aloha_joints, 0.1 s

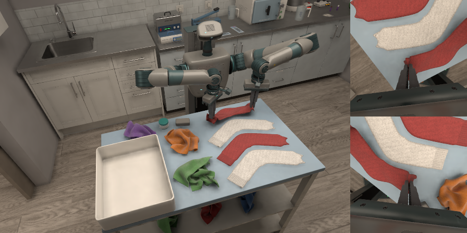R joints 123 33 -101 119 -62 84 -134, 467 -117 903, 0 0 -100, 59 -81 0, 4. L joints 128 37 -105 123 120 -82 59, 449 144 902, 0 -1 -100, -37 -93 1, 4. Torso joints 465. Base. Camera 1373 -485 1761, -74 13 -66, 23 97 -7
[2.227, 0.645, -1.829, 2.153, 2.091, -1.424, 1.026, 0.03, 2.155, 0.577, -1.757, 2.081, -1.082, 1.466, -2.340, 0.03, 0.465, 0.000, 0.000, 0.000]

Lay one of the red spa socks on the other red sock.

[2.268, 0.641, -1.801, 2.093, 2.151, -1.482, 0.986, 0.05, 2.196, 0.569, -1.731, 2.018, -1.025, 1.520, -2.380, 0.05, 0.465, 0.000, 0.000, 0.000]
